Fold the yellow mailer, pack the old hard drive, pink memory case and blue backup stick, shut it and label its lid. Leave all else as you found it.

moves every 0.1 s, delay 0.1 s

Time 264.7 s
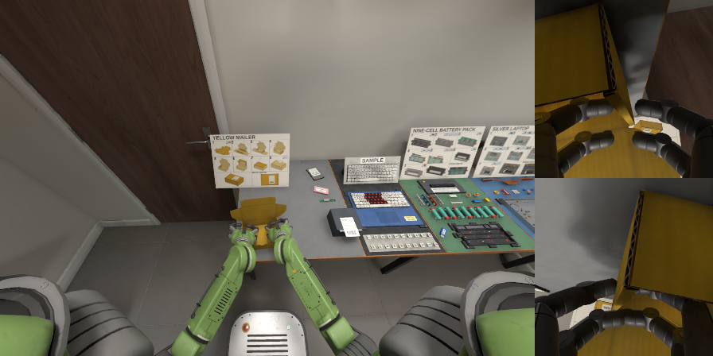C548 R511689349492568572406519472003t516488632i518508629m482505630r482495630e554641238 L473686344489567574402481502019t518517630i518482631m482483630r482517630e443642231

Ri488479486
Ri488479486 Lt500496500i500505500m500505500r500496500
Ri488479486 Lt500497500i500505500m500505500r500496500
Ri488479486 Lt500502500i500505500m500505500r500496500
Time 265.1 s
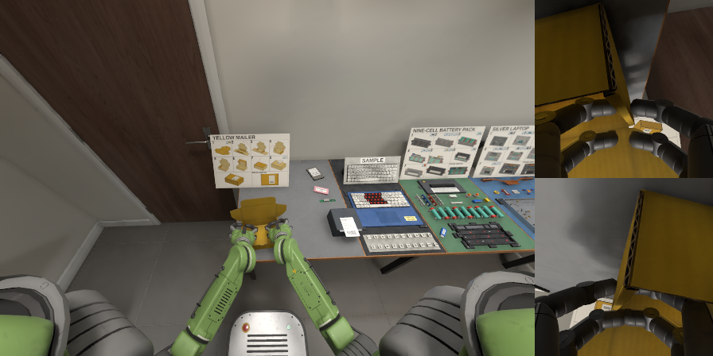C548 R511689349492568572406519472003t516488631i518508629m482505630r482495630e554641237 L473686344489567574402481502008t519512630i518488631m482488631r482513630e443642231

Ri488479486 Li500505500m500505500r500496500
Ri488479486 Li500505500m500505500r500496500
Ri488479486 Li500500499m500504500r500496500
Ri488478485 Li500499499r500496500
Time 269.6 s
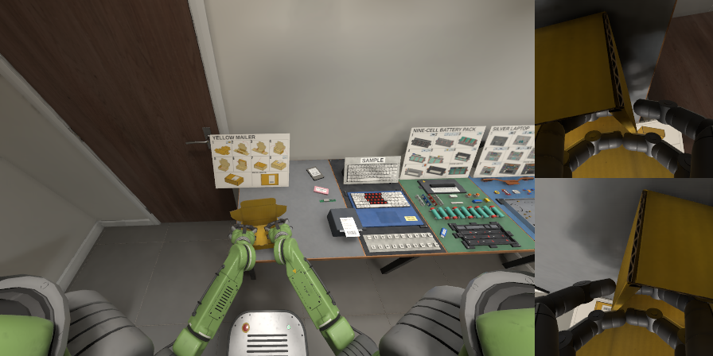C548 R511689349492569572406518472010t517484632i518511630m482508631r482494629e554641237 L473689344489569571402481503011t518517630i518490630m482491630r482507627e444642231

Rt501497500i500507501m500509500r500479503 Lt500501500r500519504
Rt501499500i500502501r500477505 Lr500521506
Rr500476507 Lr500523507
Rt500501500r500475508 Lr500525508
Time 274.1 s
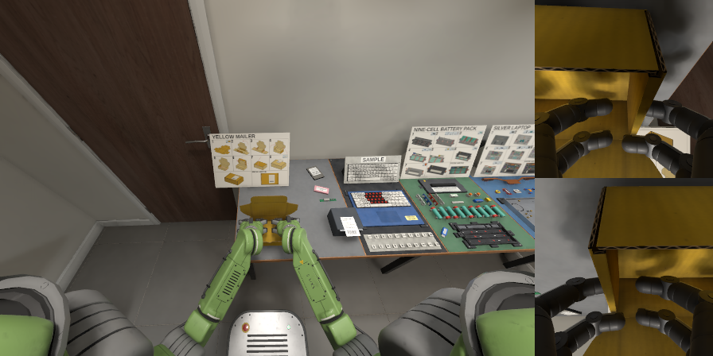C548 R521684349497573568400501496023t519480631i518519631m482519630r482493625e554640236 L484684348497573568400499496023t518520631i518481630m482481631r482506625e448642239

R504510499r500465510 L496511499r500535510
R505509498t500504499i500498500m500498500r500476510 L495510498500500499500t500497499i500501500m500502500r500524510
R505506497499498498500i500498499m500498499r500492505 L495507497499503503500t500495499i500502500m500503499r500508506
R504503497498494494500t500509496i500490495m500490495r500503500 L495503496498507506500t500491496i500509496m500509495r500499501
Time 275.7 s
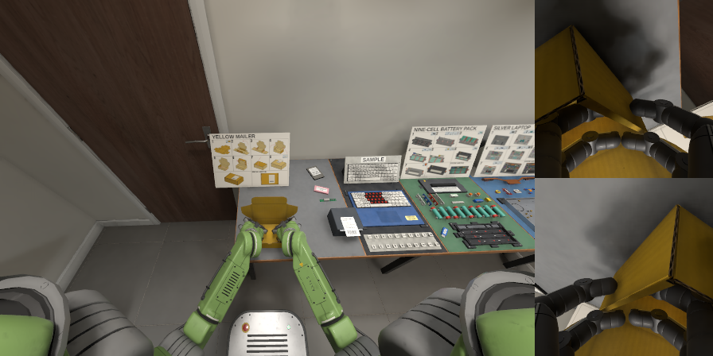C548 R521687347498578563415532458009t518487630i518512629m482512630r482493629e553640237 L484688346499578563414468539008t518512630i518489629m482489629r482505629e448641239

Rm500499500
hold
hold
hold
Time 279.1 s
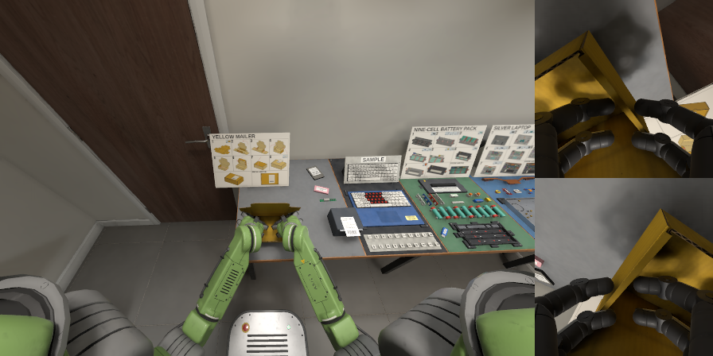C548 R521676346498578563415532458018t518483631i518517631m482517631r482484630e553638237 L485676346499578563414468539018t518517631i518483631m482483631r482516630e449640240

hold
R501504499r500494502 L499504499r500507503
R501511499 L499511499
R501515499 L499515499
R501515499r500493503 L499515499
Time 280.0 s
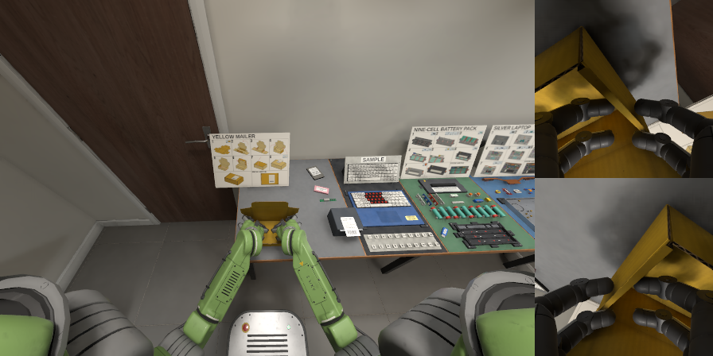C548 R521685347498578563415532458018t518483631i518517631m482517631r482483631e553639237 L485685346499578563414468539018t518517631i518483631m482483631r482517631e448641239

R502507499 L499507499
L499503499
R501500499
Rr500493502 Lt500499500i500501500m500502500r500504502
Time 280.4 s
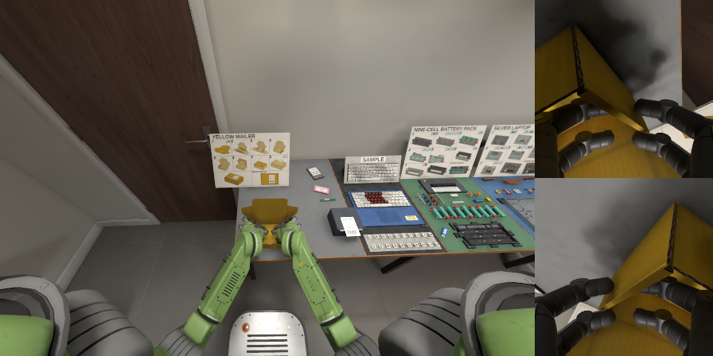C548 R521688347498578563415532458018t518483631i518517631m482517631r482483631e553640237 L485688346499578563414468539018t518517631i518483631m482483631r482517630e448641239

Lt500495500i500505500m500506500r500497501
Lt500495500r500496501
Lt500496500i500505500m500506500r500495501
Lt500497500i500501500m500506500r500495500
Rr500495502 Lt500497500m500506499r500495500
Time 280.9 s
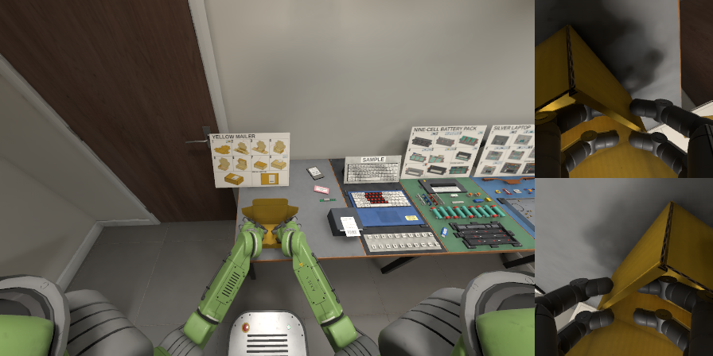C548 R521688347498578563415532458018t518483631i518517631m482517631r482482631e553640237 L485688346499578563414468538010t519512631i518486631m482488631r482513631e448641239

Lt500496500m500506500r500495500
Rt501500499r500496501 Lt500501500r500495500
Lt500499498i500505497m500503498r500497498
Rr500497501 Lt500495496i500511494m500508494r500492495
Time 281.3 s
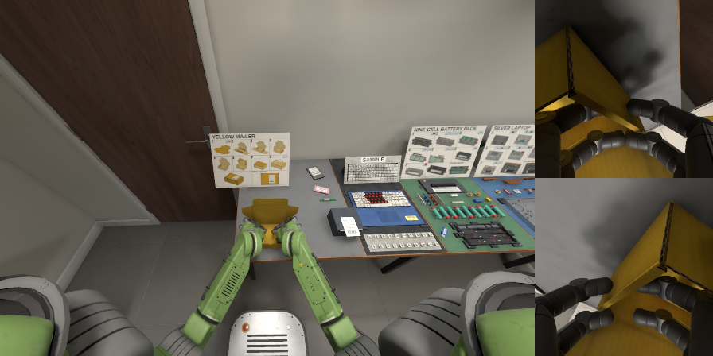C548 R521688347498578563415532458018t519483631i518517631m482517631r482482631e553640237 L484688346499578563413468538008t519510631i518486632m482494632r482507631e448641239

Lt500491494i500516491m500513490r500488491
R499498498499496500500 Li500516491r500487492
R498498497497491499500 Lt500491495i500517491r500487492
R498498497497492499500r500499501 Li500516491
R499499498499496500500r500501500
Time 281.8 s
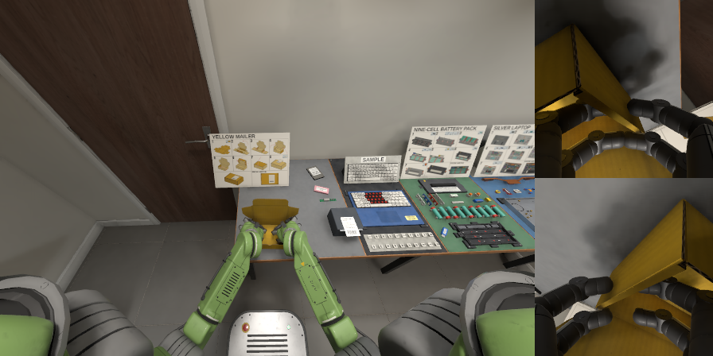C548 R521688346495579561418531452018t519483630i518517631m482517631r482479632e553640237 L484688346499578563413468538007t519510630i518487631m482495630r482507630e448641239

R499496499r500502500 Lt500490494m500513491
R499490499t499501501r500503499
R499486499
R500485500r500502499
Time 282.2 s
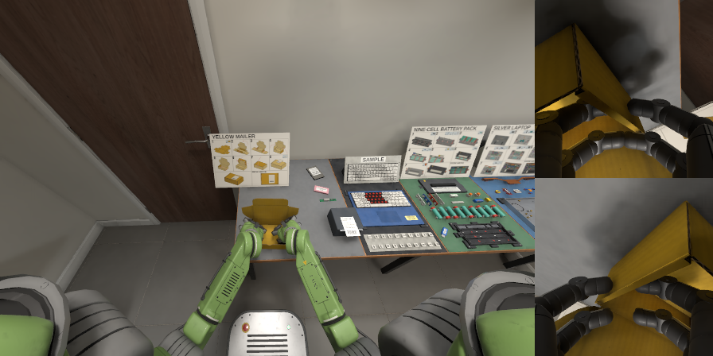C548 R520686346493580560420531449019t519483631i518517631m482517631r482481632e553639236 L484688346499578563413468538006t519510631i518488631m482495630r482507630e448641239

R500489500
hold
Rt500500499
hold
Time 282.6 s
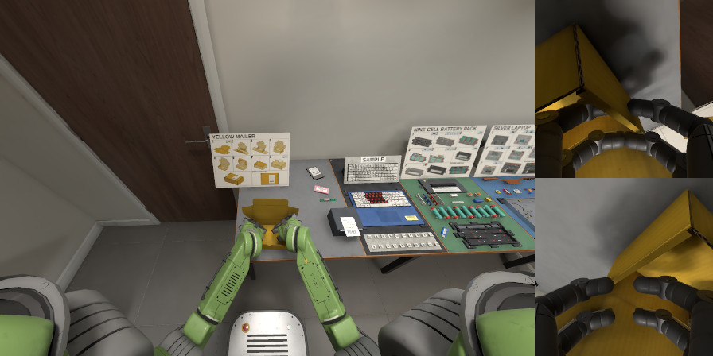C548 R520682346493580560420531449018t518483631i518517631m482517631r482483631e553639237 L484688346499578563413468538006t519510631i518488631m482495630r482507630e448641239

Lt500491495i500514492m500512493r500488493
R501490498499501500500 L500500499500502500500t500496498i500507497m500506497r500494497
R503478496497503501500 L500499499499505500500t500501500i500500501m500501500r500499500
R504476493493506502500 L501499499499506500500i500499500m500499500r500501500
R504483492490510503500 L501499499499507501500t500502500i500498500m500498500r500502500
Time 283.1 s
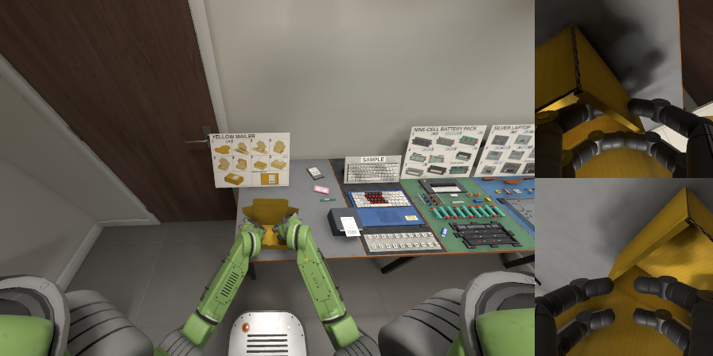C548 R521676345494581558418529451018t518483630i518517631m482517631r482483631e552638238 L484688346502578562415468542007t519511631i518488632m482495631r482507630e448641239

R503488492487513503500 L501499499499507501500t500502499i500497499m500498499r500502499
R503491492486514503500 L501499499499506500500t500504500i500495500m500496500r500504500
R503491491486514503500 L501499499499504499500t500506500i500494499m500491500r500508500
R503491491487514503500 Lt500504500i500497499m500491500
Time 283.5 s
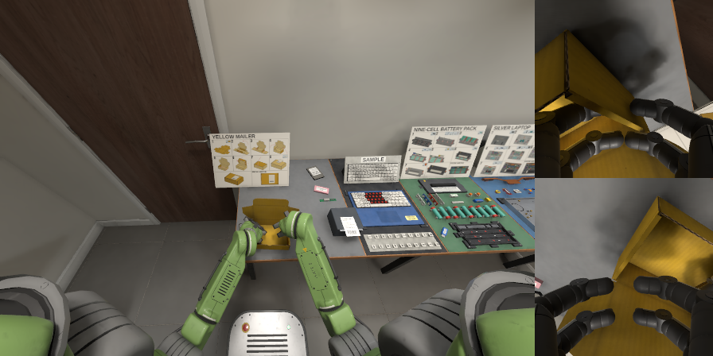C548 R523671341499590543409516463018t518483630i518517631m482517631r482483631e550636246 L485688345507579560420469551015t519514630i518484631m482491630r482510630e448641238

R503490491487513504500 L500499499500501500500i500500499
R504491491486513504500
R504491491486514503500
R504491491486514503500 L500499499
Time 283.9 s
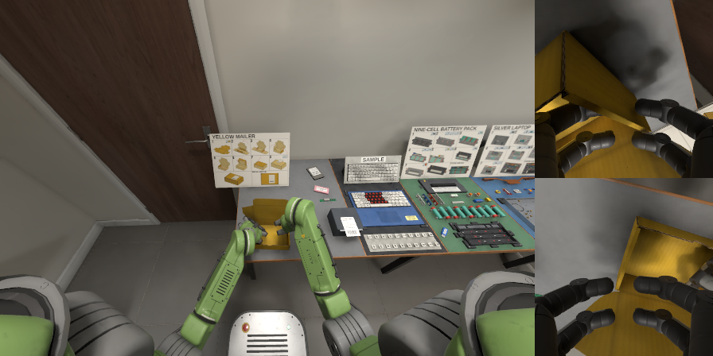C548 R524668337500596528403507477018t518483630i518517631m482517631r482483631e548634251 L485688345508580560420469552019t519517630i518482630m482484630r482516630e448641238

R502494493490510503500 L500495499
L500490499
L500483498
L500476498
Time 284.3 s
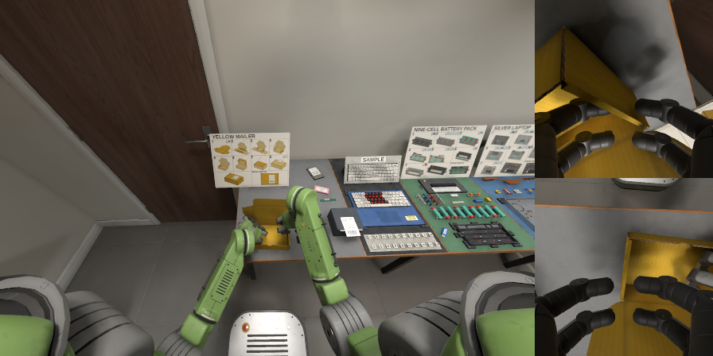C548 R525666334499599514401501490018t518483630i518517631m482517631r482483631e546631256 L485686345508580560420469552019t519518630i518482630m482483630r482517630e448641238

R500499499 L500480499
L500491500
hold
hold
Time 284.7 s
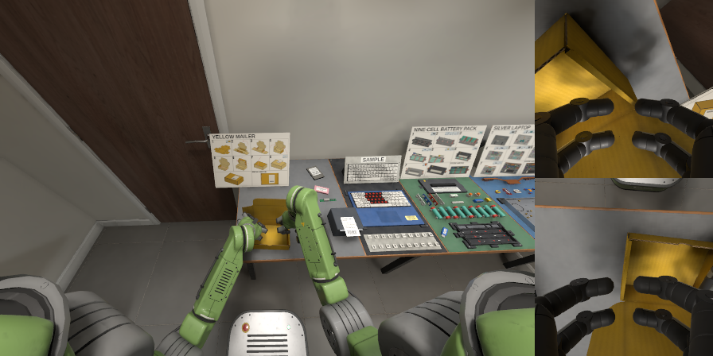C548 R525666334499599514401501490018t518483630i518517631m482517631r482483631e546630256 L485679345508580560420469552019t519518630i518482630m482483630r482517630e448640239

L497487496497497500500
L495476492493493499500
L494476490488488497500
L494483490483484496500
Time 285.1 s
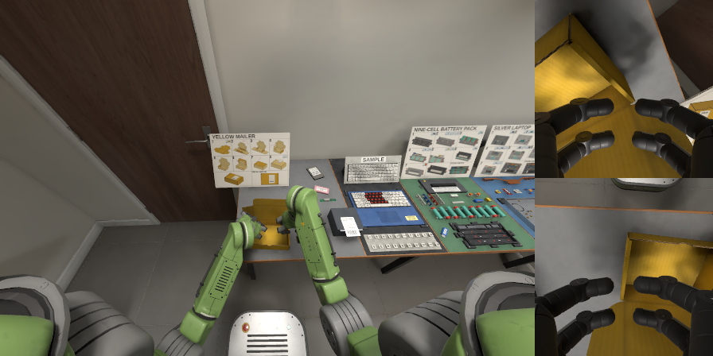C548 R525666334499599514401501490018t518483630i518517631m482517631r482483631e546630256 L484674344506582557418472549019t519518630i518482630m482483630r482517630e449640240

L494485490481482496500
L494485489481482496500e513493530
L492484490481482495500e511491531
L489481492483482495500
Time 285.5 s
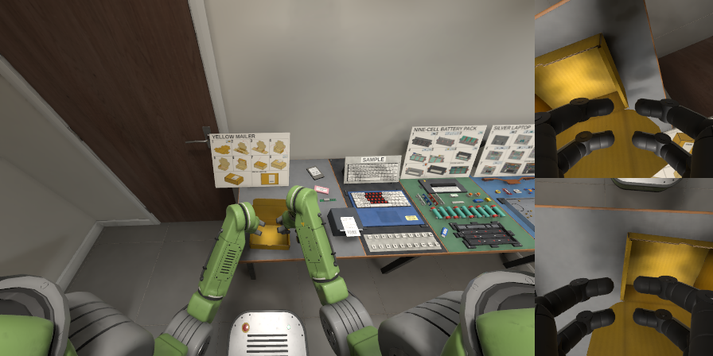C548 R525666334499599514401501490018t518483630i518517631m482517631r482483631e546630256 L481667339500594535406488532019t519518630i518482630m482483630r482517630e454637250

L480473501493485496500
L471468510503490498500
L466465515509493499500
L465465517511493499500
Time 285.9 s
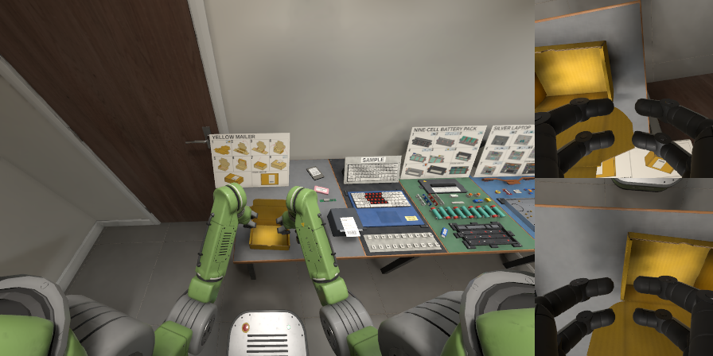C548 R525666334499599514401501490018t518483630i518517631m482517631r482483631e546631256 L471656340500596527401497512019t519518630i518482630m482483630r482517630e454633258

L466465517511493499500
L466465517511493500500
L466465517512494500500
L466465517512494500500
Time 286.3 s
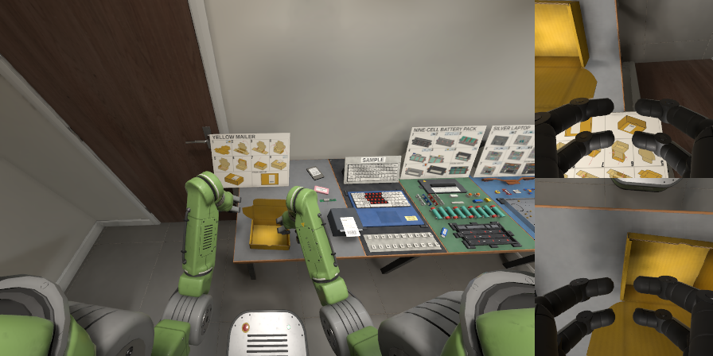C548 R525666334499599514401501490018t518483630i518517631m482517631r482483631e547631256 L458642347499591541400498502019t519518630i518482630m482483630r482517630e453631261

L466464516512493499500
L469467515511493499500
L481479509507496500500
hold
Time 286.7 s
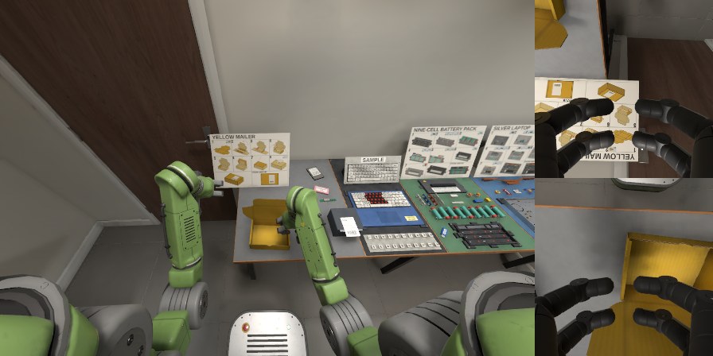C548 R525666334499599514401501490018t518483630i518517631m482517631r482483631e547631256 L444628355496583555400500493019t519518630i518482630m482483630r482517630e450630266

hold
hold
hold
hold
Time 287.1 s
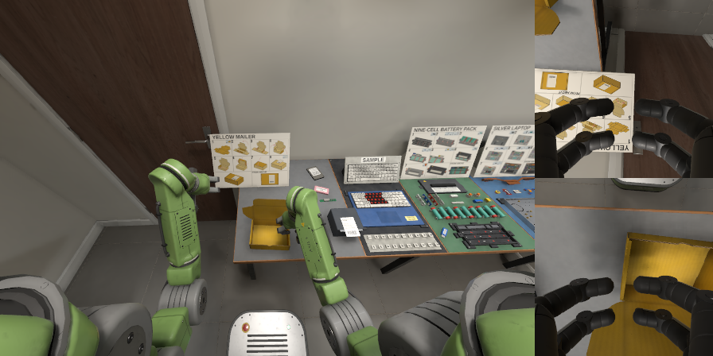C548 R525666334499599514401501490018t518483630i518517631m482517631r482483631e546631256 L442626356495582557400500492019t519517630i518482630m482483630r482517630e449630267

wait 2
Rt500498502i500502502m500503502r500498502
Rt500486511i500514511m500514511r500486511
Rt500468517i500534517m500535517r500466517
Rt500456514i500544514m500544514r500456514
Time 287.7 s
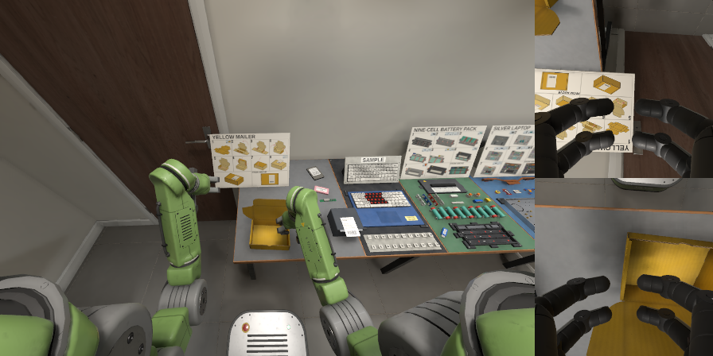C548 R525666334499599514401501490035t518475638i518525638m482525638r482475638e547631256 L442626356495582557400500492019t519518630i518482630m482483630r482517630e449630267

Rt501462505i500538505m500538505r500462505
Rt501474499i500526499m500526499r500474499
Ri500513498m500513498r500487498
Rt500495499
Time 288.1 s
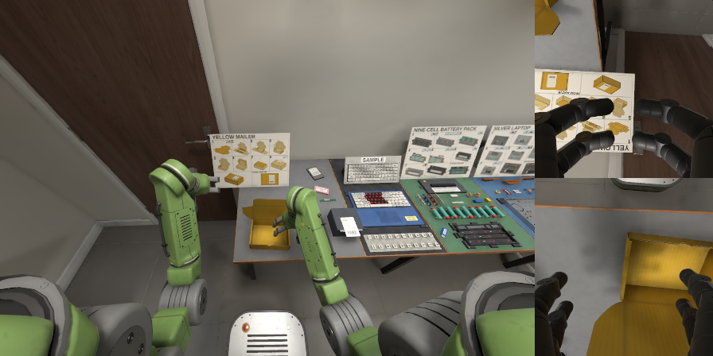C548 R525666334499599514401501490126t519427647i518573647m482573647r482427647e547631256 L442626356495582557400500492019t519518630i518482630m482483630r482517630e449630267

Rr500499499
R512497501499501500500t500510500i500494500m500495500r500506500
R534492504498504500500t500513500i500489500m500489500r500511500
R549488507497506500500i500489499m500489499r500511499
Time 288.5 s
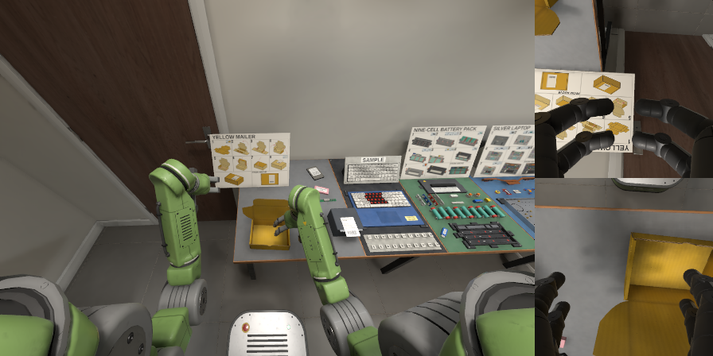C548 R529665335499599513400501491122t519432647i518570647m482570648r482430647e547630256 L442626356495582557400500492019t519517630i518482630m482483630r482517630e449630267

R554487507497506500500t500507499i500490499m500491499r500510499
R554487507497506500500t500505499i500489499m500490499r500510499
R554488508497506499500t500505500i500489500m500489500r500510500
R554487508497506499500t500505500i500495500m500495500r500505500
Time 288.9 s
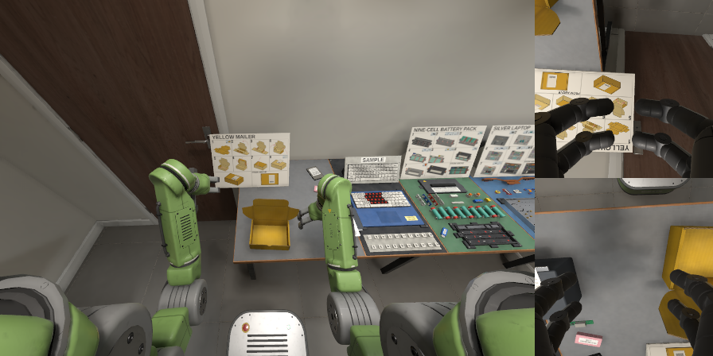C548 R551660338499600509400499500096t519443646i518555646m482556647r482444646e550626260 L442626356495582557400500492019t519518630i518482630m482483630r482517630e449630267

R554487508497506499500t500507500i500496500m500495500r500504500e513481519 Le500501500
R542490505497505499500t500505501i500485500m500486500r500515500
R520494502t500497500i500498500m500498500r500502500
Rt500501500
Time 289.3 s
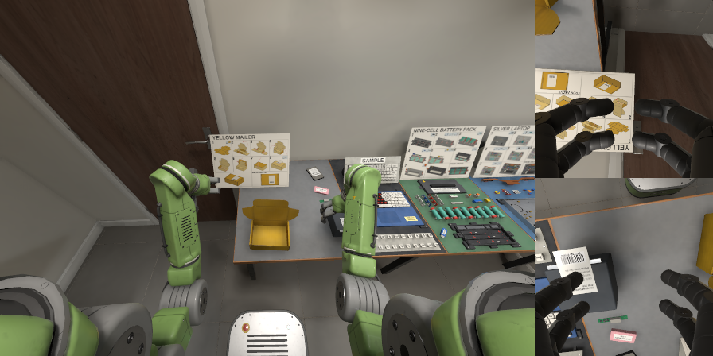C548 R571657341500600504400500508079t519448647i518544647m482545647r482456647e555620267 L442627356495582557400500492019t519518630i518482630m482483630r482517630e449631267

hold
R499499499
hold
B500499501
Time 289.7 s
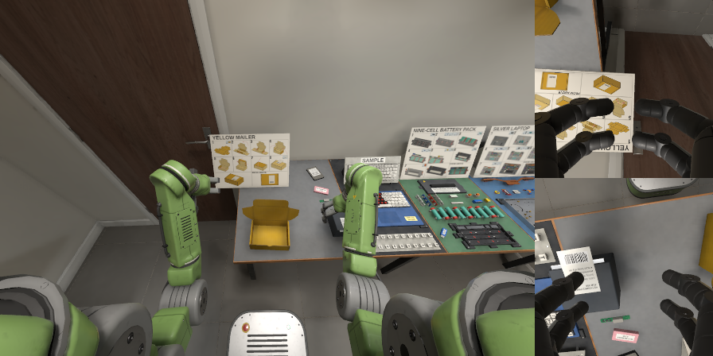C548 R571656341501600504400501508083t519450647i518549646m482550647r482450646e555620267 L442627356495582557400500492019t519518630i518482630m482483630r482517630e449631267

B502494507
B506485519
B512474532
B517463545
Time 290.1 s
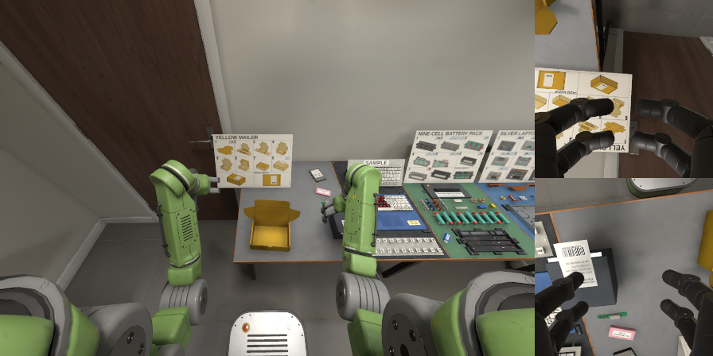C548 R572656342501600505400501508083t519450647i518549646m482550647r482450646e557620269 L443627356495582557400500492019t519518630i518482630m482483630r482517630e452631268

R505502501500500501500 B520455555
R504502501 B523449563
B526445568
L499500499 B528442572
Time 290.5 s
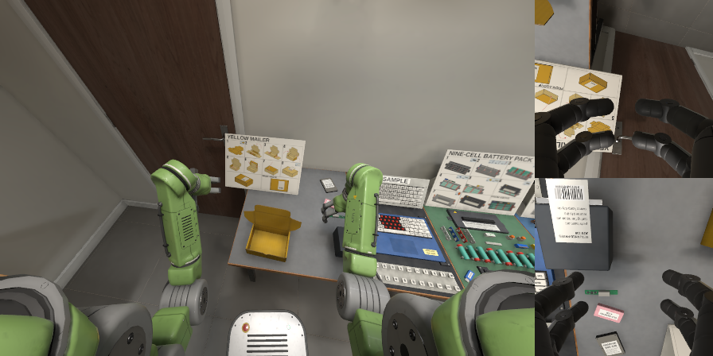C548 R571657341500600505400500508083t519450647i518549646m482550647r482450646e553620265 L442627356495582557400500492019t519517630i518482630m482483630r482517630e447631268

B527442572
B526445569
B524449564
B521455556
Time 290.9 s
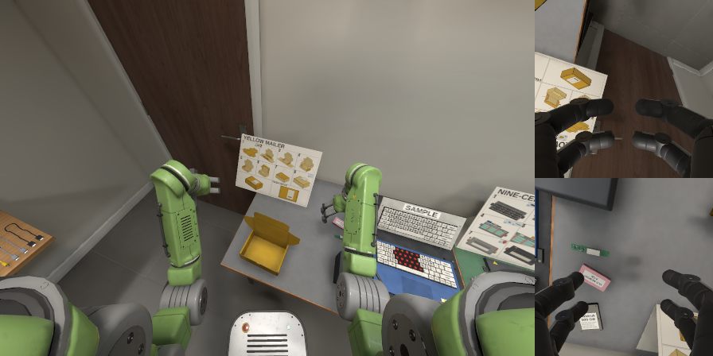C548 R571657341500600504400500508083t519450647i518549646m482550647r482450646e552620265 L442627356495582557400499492019t519518630i518482630m482483630r482517630e447631267

B516463545
B512473533
B507484520
hold
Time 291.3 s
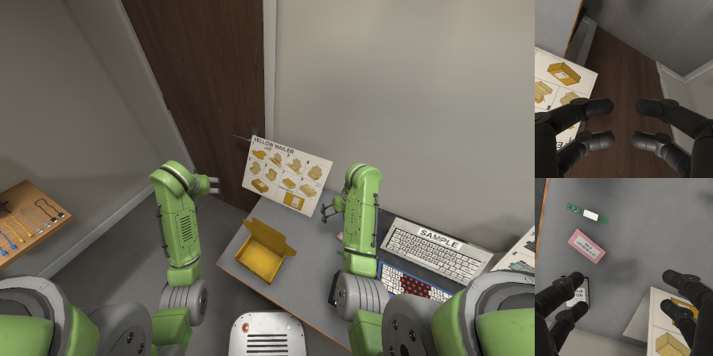C548 R570657341500600504400500508083t519450647i518549646m482550647r482450646e552620266 L441627355495582557400499492019t519518630i518482630m482483630r482517630e447631266

hold
hold
hold
hold
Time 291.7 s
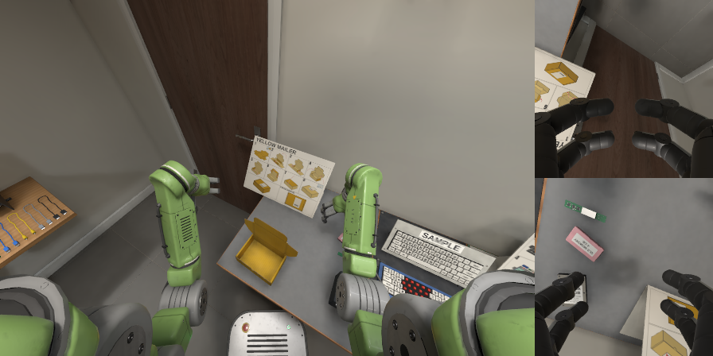C548 R571656341501600505400500508083t519450647i518549646m482550647r482450646e556620267 L442627356495582557400500492019t519518630i518482630m482483630r482517630e450631267

hold
hold
hold
hold
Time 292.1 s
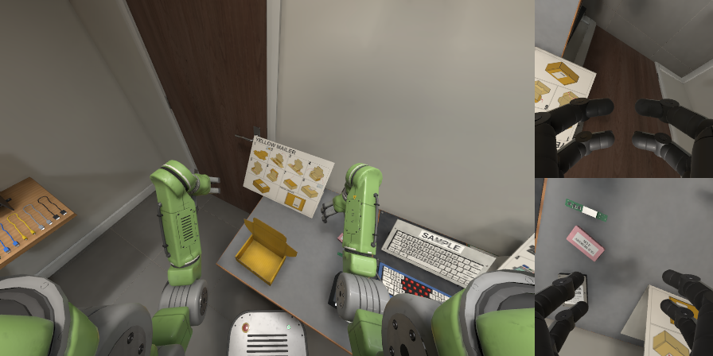C548 R571657341500600504400500508083t519450647i518549646m482550647r482450646e554620267 L442627356495582557400499492019t519517630i518482630m482483630r482517630e449631267

R514507509500501500500
R531516520499502500500
R539521526498502500500
R539521526499502500500
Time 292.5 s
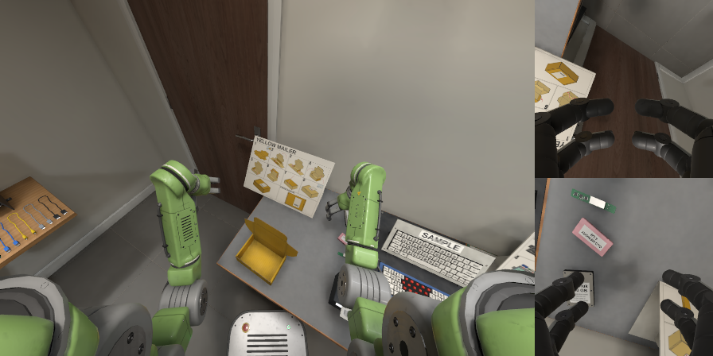C548 R580661347500600503400500510083t519450647i518549646m482550647r482450646e558621273 L442627356495582557400500492019t519518630i518482630m482483630r482517630e450631267

R538520525500503500500
R538519524500503500500
R537519524500503500500
R534518522500502499500
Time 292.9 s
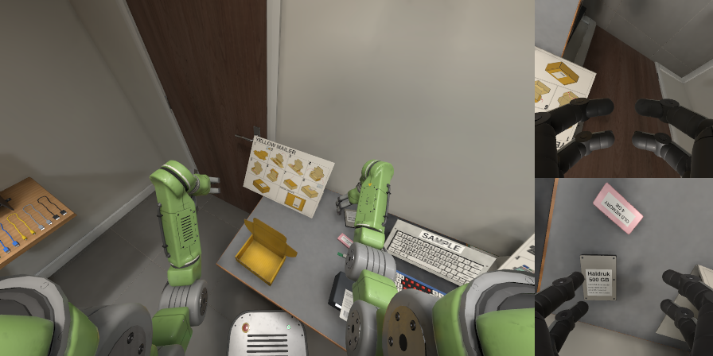C548 R595670358499600500401499513083t519450647i518549646m482550647r482450646e565620285 L442627356495582557400500492019t519518630i518482630m482483630r482517630e449631266

R522511514
hold
hold
hold
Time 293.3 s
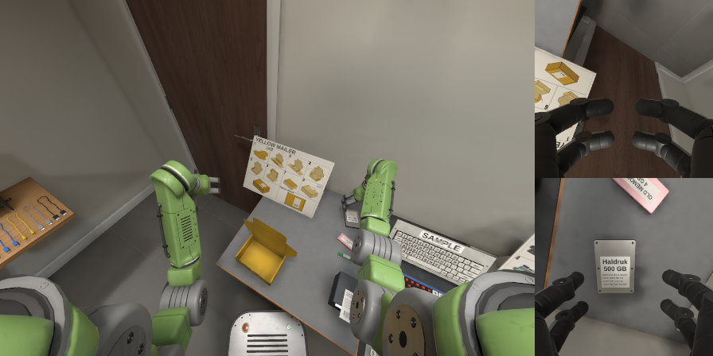C548 R603675363500600500401500514083t519450647i518549646m482550647r482450646e571617292 L442627355495582557400500492019t519517630i518482630m482483630r482517630e449631266

hold
hold
R506518498500501500500
R511535497500502500500
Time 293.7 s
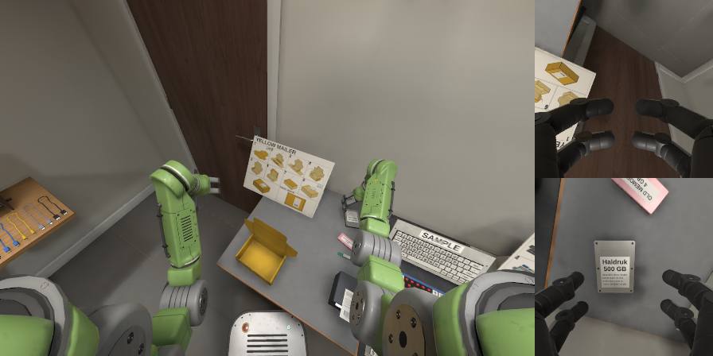C548 R603675363500600501401500514083t519450647i518549646m482550647r482450646e571618292 L442627356495582557400500492019t519517630i518482630m482483630r482517630e449631267

R509542497500502500500
R505538498
R501528498501501500500
R500519498
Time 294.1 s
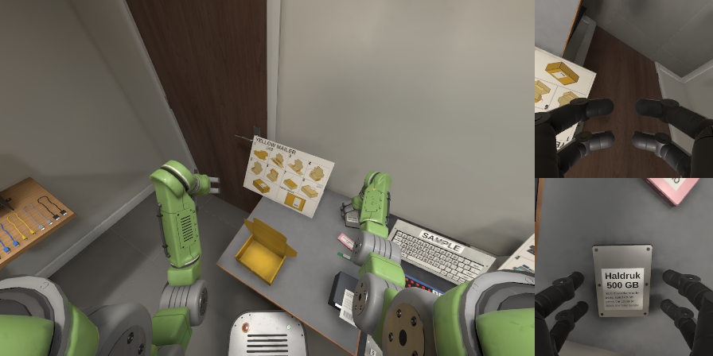C548 R606692362500600499401500517083t519450647i518549646m482550647r482450646e573620293 L442627356495582557400500492019t519517630i518482630m482483630r482517630e449631266

R499509499
R499502499
hold
hold
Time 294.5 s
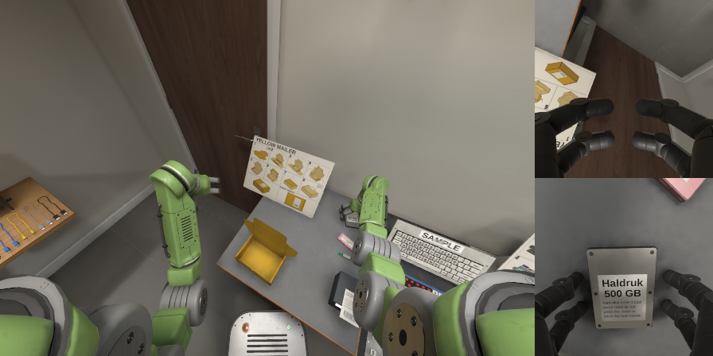C548 R607695362500600500401500517083t519450647i518549646m482550647r482450646e573621293 L442627356495582557400500492019t519518630i518482630m482483630r482517630e449631267

Rt500503500i500497500m500497500r500503500
Rt500509500i500491500m500492500r500509500
Rt500512500i500488500m500488500r500513500
Ri500488500m500488500r500513500
Rt500494500i500495500m500495500r500505500
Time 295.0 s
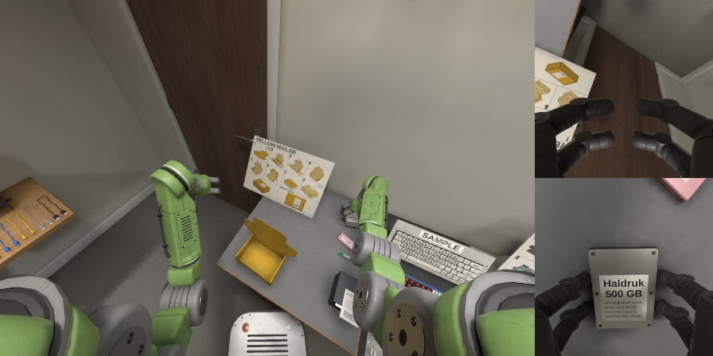C548 R607695362500600501401500517067t519459647i518542646m482542647r482458646e573621293 L442627356495582557400500492019t519518630i518482630m482483630r482517630e449631267

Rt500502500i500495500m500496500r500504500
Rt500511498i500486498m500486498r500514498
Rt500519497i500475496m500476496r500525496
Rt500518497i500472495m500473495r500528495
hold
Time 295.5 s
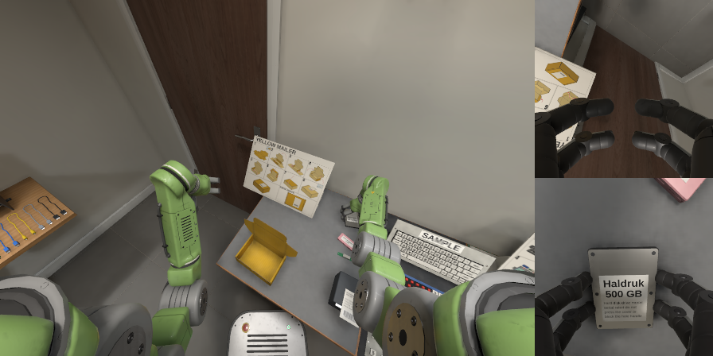C548 R607695362500600501401500517064t519460646i518540646m482540646r482460646e573621293 L442627356495582557400500492019t519518630i518482630m482483630r482517630e449631267

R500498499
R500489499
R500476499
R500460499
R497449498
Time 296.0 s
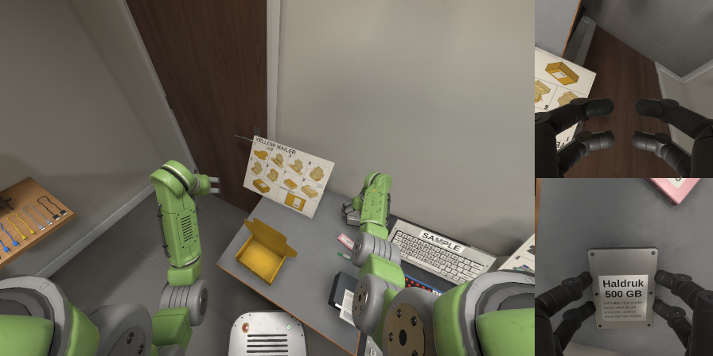C548 R606689362500600501401500517059t519462646i518537646m482537646r482463646e573621292 L442627355495582557400500492019t519518630i518482630m482483630r482517630e449631266

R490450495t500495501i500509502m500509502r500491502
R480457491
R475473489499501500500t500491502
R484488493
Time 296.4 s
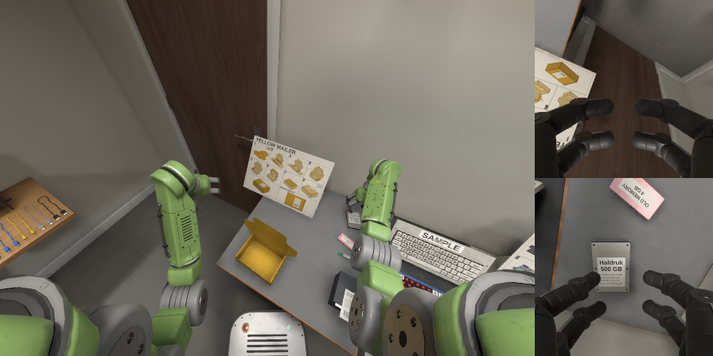C548 R600669359501600501402500518051t519466646i518533646m482533647r482467646e569619289 L442627356495582557400500492019t519518630i518482630m482483630r482517630e449631267

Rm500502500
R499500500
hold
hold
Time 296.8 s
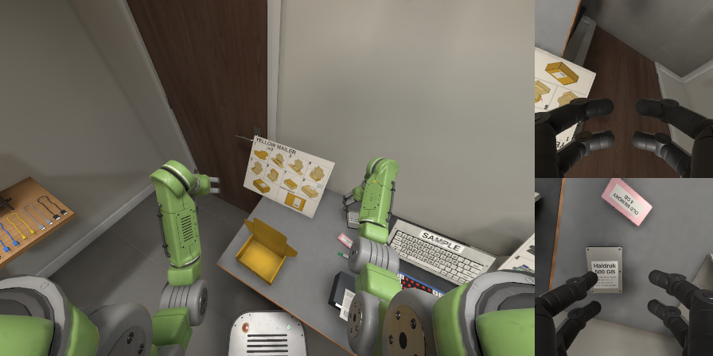C548 R599669359500600500402500518054t519465647i518535647m482535647r482465646e568619288 L442627356495582557400500492019t519518630i518482630m482483630r482517630e449631267

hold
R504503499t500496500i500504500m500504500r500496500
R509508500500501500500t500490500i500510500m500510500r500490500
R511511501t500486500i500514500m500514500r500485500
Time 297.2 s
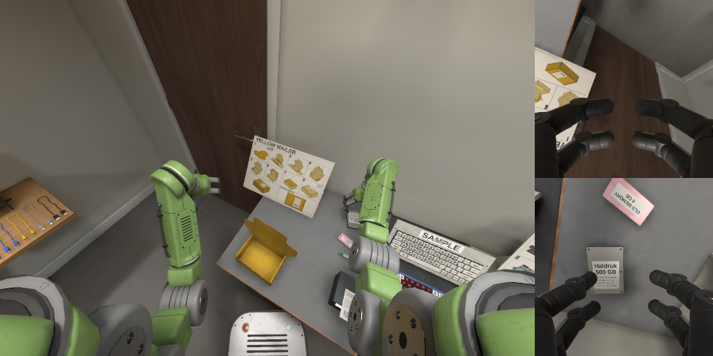C548 R601670359500600500402500519062t519461647i518538647m482539647r482462646e570619289 L442627356495582557400500492019t519518630i518482630m482483630r482517630e449631267

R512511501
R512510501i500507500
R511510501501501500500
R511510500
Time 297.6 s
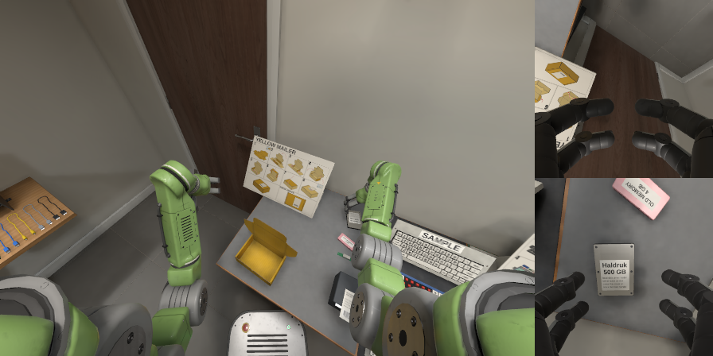C548 R606675360500600500402500519083t519450647i518549647m482549647r482450646e572619290 L442627356495582557400500492019t519518630i518482630m482483630r482517630e449631266

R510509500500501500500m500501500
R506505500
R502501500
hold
